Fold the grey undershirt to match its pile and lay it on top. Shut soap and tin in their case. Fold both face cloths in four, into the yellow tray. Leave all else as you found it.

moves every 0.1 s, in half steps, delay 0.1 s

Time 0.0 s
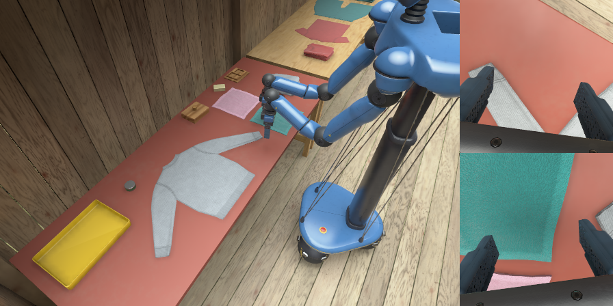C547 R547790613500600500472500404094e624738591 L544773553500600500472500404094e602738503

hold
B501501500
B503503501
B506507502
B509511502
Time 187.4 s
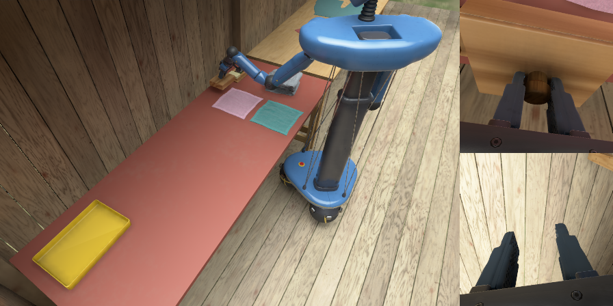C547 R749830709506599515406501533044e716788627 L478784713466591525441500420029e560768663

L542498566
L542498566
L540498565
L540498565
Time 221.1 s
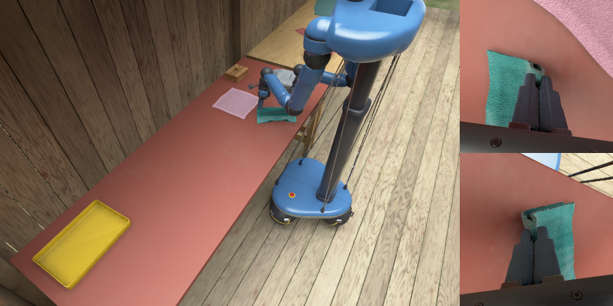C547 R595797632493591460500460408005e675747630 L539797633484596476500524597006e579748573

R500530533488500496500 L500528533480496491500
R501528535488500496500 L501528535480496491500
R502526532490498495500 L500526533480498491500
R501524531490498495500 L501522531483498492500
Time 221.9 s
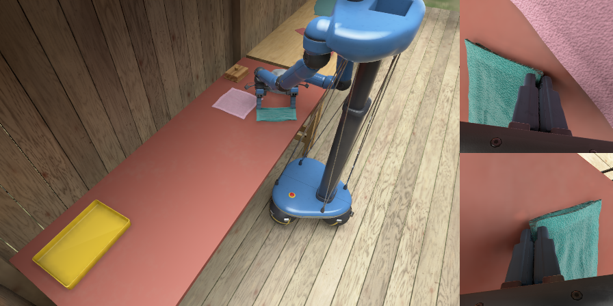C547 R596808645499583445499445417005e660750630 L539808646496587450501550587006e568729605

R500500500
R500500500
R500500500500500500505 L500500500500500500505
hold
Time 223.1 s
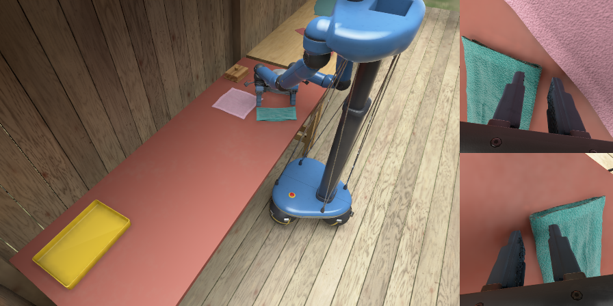C547 R595803650500588452499452412030e660750630 L539803651496590457501543590029e568731603

R499482503512500500500 L501484502511500498503
R500492500507500500500 L500490500
R500498500
hold
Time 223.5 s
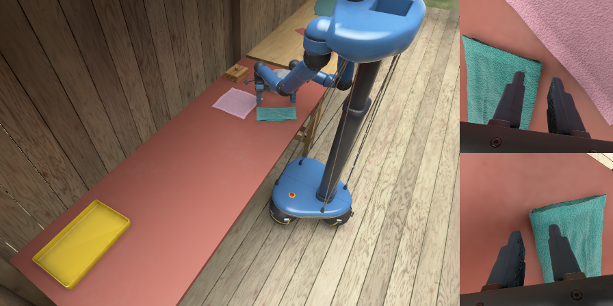C547 R595799650500592461499461408030e662750630 L539800651497593464501536593029e570734598

hold
hold
hold
R497496502504496502503 L503496493504496502500
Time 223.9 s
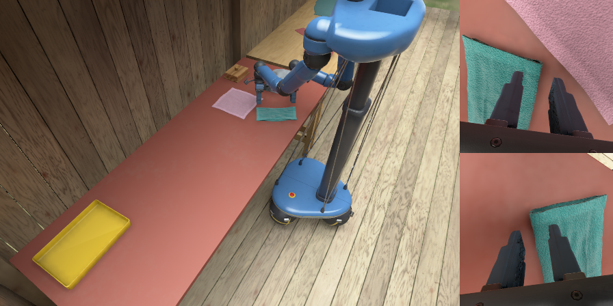C547 R595799650500592460499460408030e662750630 L539799651497593464501536593032e569734598

R493492504510490505504 L506492484508490505500
R489488505516484506500 L509490473513484506503
R485486507520480509506 L510486467516480506500
R484484508523478509500 L512486464519476507500
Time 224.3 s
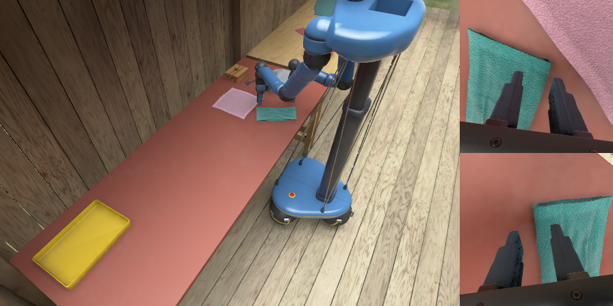C547 R594798651499595469509469405036e663750630 L540798647497596471492529595032e572739592

R485484510524476508500 L514484462519474507505
R483484511522474507500 L514484462516474506500
R483484511520474506503 L513486465515474505500
R484486508520472506500 L514486467517472504500
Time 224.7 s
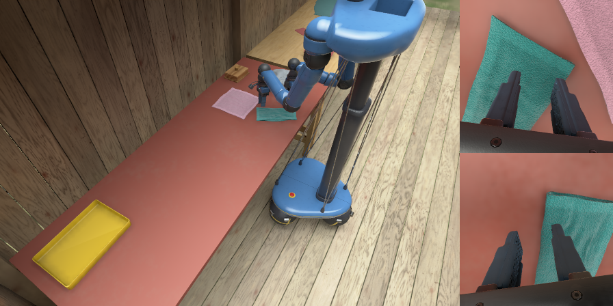C547 R590794654498599485528487405039e664750632 L543794639496599484472515595037e576746578

R484486508518472505500 L515486469517472504503
R485486507515472505500 L516488470514472503500
R485488507514472503500 L516490473514472503500
R487492509510472501500 L518492476513472501500
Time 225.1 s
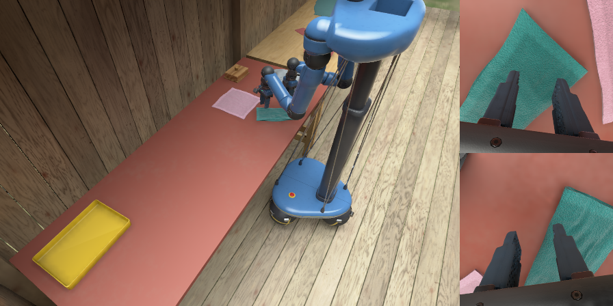C547 R586791655496600498548500413039e664750634 L546791632496600495452502588040e581750566

R488492508507472500503 L520492480512472500500
R487492506506472501500 L520492482510470501500
R486492504504470499504 L521494484509470499503
R487494502502470499500 L522496486509470499500
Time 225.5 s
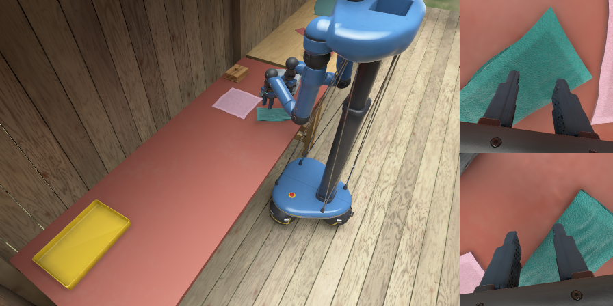C547 R583789657495600502566505425039e661750636 L551789628495600503433495574040e585751557

R484496498502470499505 L522496486509470499504
R482496495502470499500 L520494487509470499500
R481494493500470500500 L520494487508470497500
R479494490500468500500 L521496489508470497500
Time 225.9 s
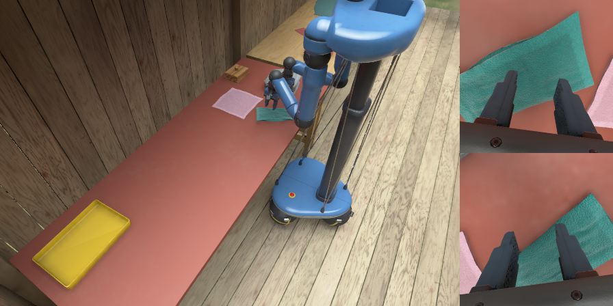C547 R580788656496600503582505443044e658751637 L555788625495599509418491556044e589752550

R477496486500468500500 L522496490508470497500
R477496484497468499503 L522496490507468496500
R476496482496468501500 L521496491507468496503
R474496479496468501500 L521498491507468496500
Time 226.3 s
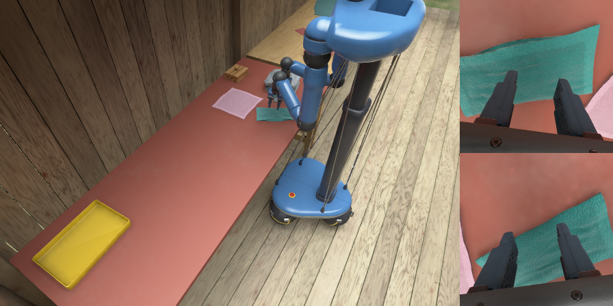C547 R575787653496600500594504465047e653751638 L560787622495599513407491534044e591751544

R476498478494468502500 L522498493507468496500
R476498478493470504500 L521498496504470495500
R479498478493472504500 L519498497502474496500
R484498482494476502500 L516498499502478496500
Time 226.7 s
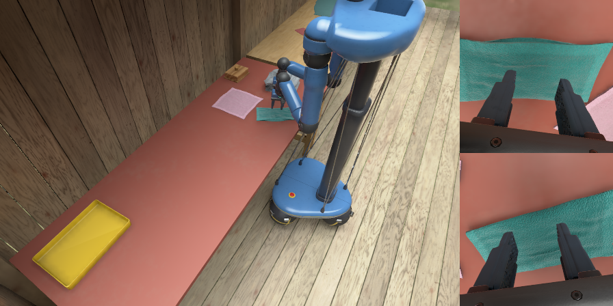C547 R569787648494600495599505488047e649752639 L565787621494599516401493511047e592751539

R488498489496484501500 L512500500501484497500
R494500494498492501500 L504500499502492499500
R498500497 L502500499
L500500500500500500500
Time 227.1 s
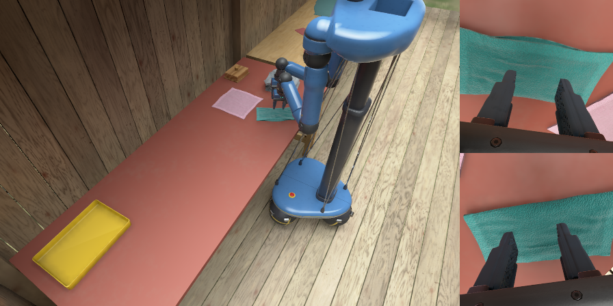C547 R567787646494600492600506499047e646752639 L567787621494598517400494501047e592751538

hold
R500500500
R500510500 L500508500499500498500
R499520498499502498500 L500520500
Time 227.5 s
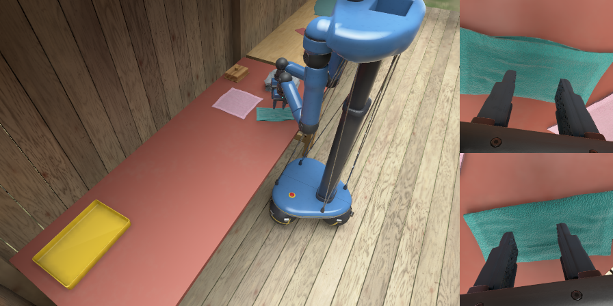C547 R567787646494600492600506498047e646752639 L567787621494599516400494501047e592751538

R501530497498502497500 L497530499496502498500
R499538496498502497503 L497538499495504496503
R499546496498502497500 L496544501497504495500
R499548496498502497500 L497548499496502498500
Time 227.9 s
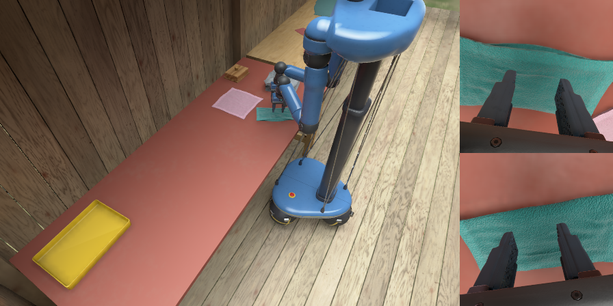C547 R567795645496599491600503497047e647752639 L566795621497599514400497503047e592751538

R499544496498502497500 L497546499496502498500
R497540495499502498500 L497540499498502497500
R498532497499502498500 L497532499498502497500
R501524497499502498500 L497524499498502497500
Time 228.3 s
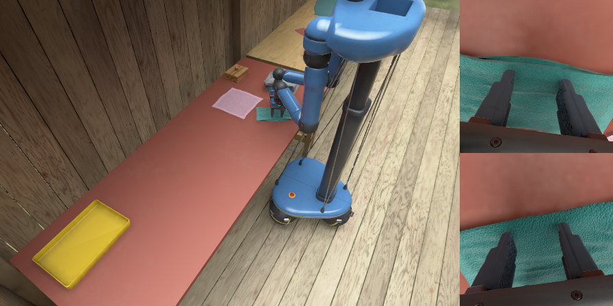C547 R567804644499599489600501495050e646752639 L566804621500599511400499505050e592751539

R500512500 L500512500
hold
R500500500
hold
L500500500
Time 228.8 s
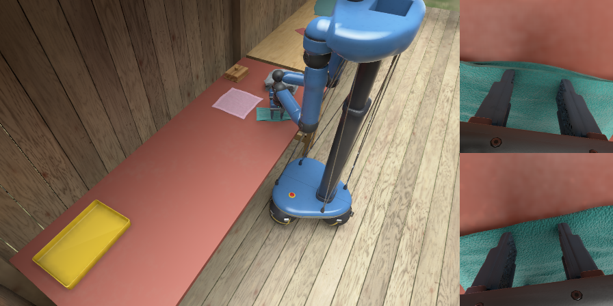C547 R567807644499599489600500495050e646752639 L565807621501599510400500505050e592751540

R499504498 L500506500
R501506497 L498510501
R500506500 L500510500
L501510502
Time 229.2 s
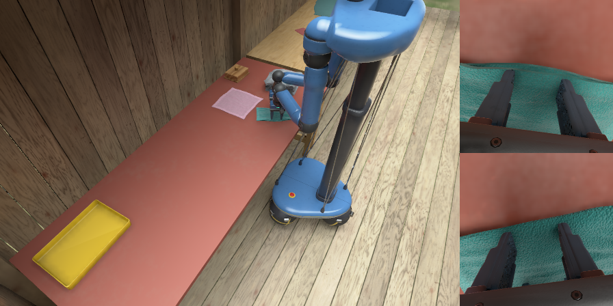C547 R567808644499599489600500495050e646752639 L565808621501599510400500505050e592751540

R500502500
hold
L500504500
R500502500
hold
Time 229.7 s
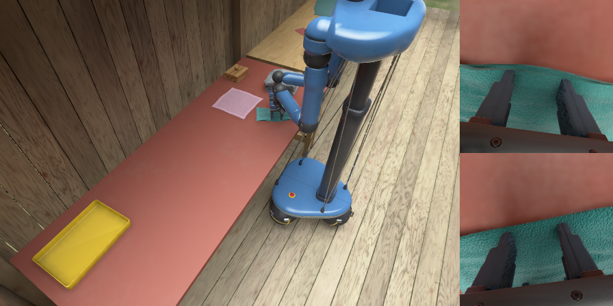C547 R567808644499599489600500495050e646752639 L565809621501599510400500505050e592751540

R500502500
R500502500 L500506500
R500502500
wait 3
R500502500500500500494 L500504500500500500494
hold
R500502500500500500494 L500506500500500500494
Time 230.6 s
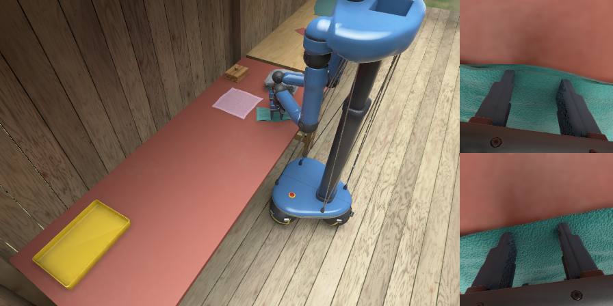C547 R567809644499599489600500495050e646752639 L565809621501599510400500505050e592751540

hold
R500504500
hold
R500502500500500500494 L500504500500500500493
hold
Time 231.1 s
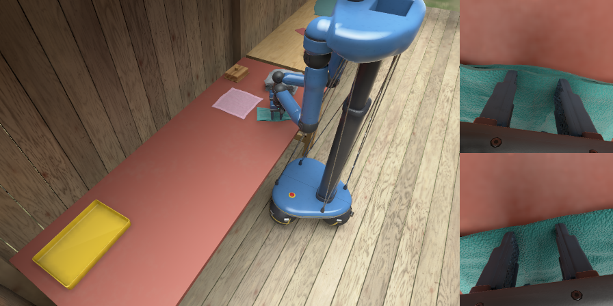C547 R567809644499599489600501495044e646752639 L565809621500599510400500505044e592751540

L500506500
hold
R500504500
hold
R498502501500500500494 L500506500500500500495
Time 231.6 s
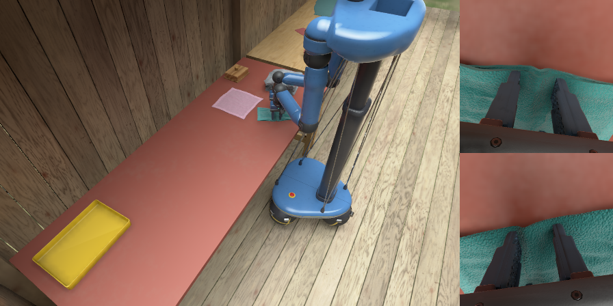C547 R567809644499599489600501495038e646752639 L565809621500599510400500505038e592751540

hold
R500504500
hold
L500504500
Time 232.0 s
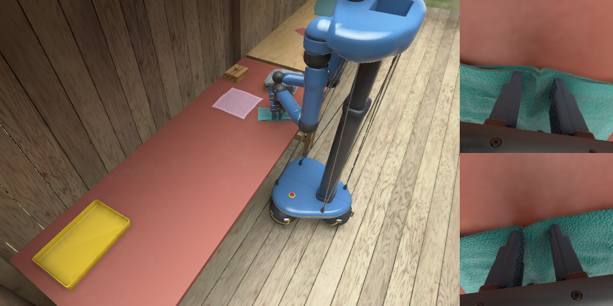C547 R567809644499599489600501495033e646752639 L565809621500599510400500505033e592751540

hold
R500504500500500500494 L500506500499500498493
hold
hold
hold
